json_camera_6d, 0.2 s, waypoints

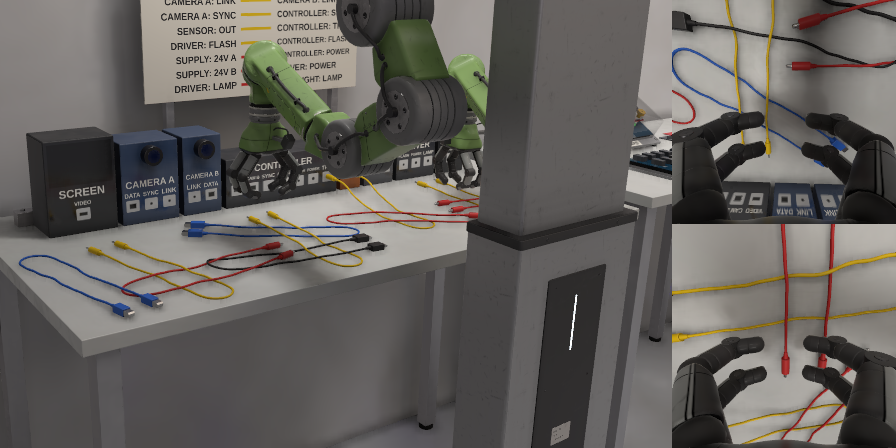R 277 -84 1974, -3 95 30, 48 28 -83, 38, tips 18 -27 130, 18 27 130, -18 27 131, -18 -27 130. L -138 -54 1696, -2 95 30, -81 16 -57, 40, tips 18 28 130, 18 -27 130, -18 -27 130, -18 27 130. Base. Camera 551, 2 -95 -30
{"right": {"position": [0.277, -0.084, 1.974], "rotation": [0.875, -0.124, 0.468, 0.483, 0.277, -0.831], "gripper": 0.038, "thumb": [0.018, -0.027, 0.130], "index": [0.018, 0.027, 0.130], "middle": [-0.018, 0.027, 0.131], "ring": [-0.018, -0.027, 0.130]}, "left": {"position": [-0.138, -0.054, 1.696], "rotation": [0.590, 0.257, -0.765, -0.807, 0.163, -0.568], "gripper": 0.040, "thumb": [0.018, 0.028, 0.130], "index": [0.018, -0.027, 0.130], "middle": [-0.018, -0.027, 0.130], "ring": [-0.018, 0.027, 0.130]}, "base": [0.000, 0.000, 0.000]}

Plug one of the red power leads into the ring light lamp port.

{"right": {"position": [0.277, -0.072, 1.976], "rotation": [0.877, -0.120, 0.465, 0.479, 0.276, -0.833], "gripper": 0.029, "thumb": [0.018, -0.023, 0.130], "index": [0.018, 0.023, 0.130], "middle": [-0.018, 0.023, 0.131], "ring": [-0.018, -0.023, 0.130]}, "left": {"position": [-0.139, -0.054, 1.697], "rotation": [0.590, 0.257, -0.765, -0.807, 0.163, -0.568], "gripper": 0.040, "thumb": [0.018, 0.028, 0.130], "index": [0.018, -0.028, 0.130], "middle": [-0.018, -0.028, 0.130], "ring": [-0.018, 0.028, 0.130]}, "base": [0.001, 0.000, 0.000]}
